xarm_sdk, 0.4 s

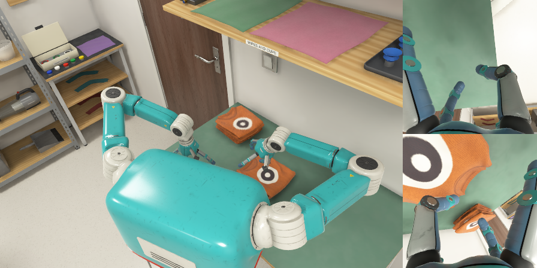R 456 -39 901, 25 53 -81, 35 73 58, 47, tips 0 -32 123, 96 0 109, 0 29 122, -96 0 109. L 332 199 897, 7 1 -100, -99 -12 -7, 30, tips 0 22 123, 96 0 109, 0 -22 124, -96 0 108. Base. Camera -388 -381 1895, 60 42 -68, 46 -88 -14
right.set_servo_cartesian([456.4, -38.5, 900.8, 144.3, -0.4, 154.4])
right.set_gripper_position(318)
right.move_thumb(0.0, -31.8, 122.6)
right.move_index(95.9, 0.0, 108.8)
right.move_middle(0.0, 28.8, 122.5)
right.move_ring(-95.9, 0.0, 108.8)
left.set_servo_cartesian([331.6, 199.2, 896.7, -175.9, -0.2, -83.0])
left.set_gripper_position(205)
left.move_thumb(0.0, 22.0, 122.9)
left.move_index(95.6, 0.0, 108.7)
left.move_middle(0.0, -21.9, 123.7)
left.move_ring(-96.4, 0.0, 108.4)
base.move(0.0, 0.0, 0.0)

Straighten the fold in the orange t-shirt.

right.set_servo_cartesian([437.8, -86.0, 898.4, 145.0, -0.7, 151.4])
right.set_gripper_position(334)
right.move_thumb(0.0, -31.7, 123.4)
right.move_index(97.0, 0.0, 108.6)
right.move_middle(0.0, 31.8, 123.5)
right.move_ring(-97.1, 0.0, 108.5)
left.set_gripper_position(204)
left.move_thumb(0.0, 22.3, 123.3)
left.move_index(95.4, 0.0, 108.9)
left.move_middle(0.0, -22.4, 122.9)
left.move_ring(-95.7, 0.0, 108.4)
base.move(-0.2, 0.0, 0.0)
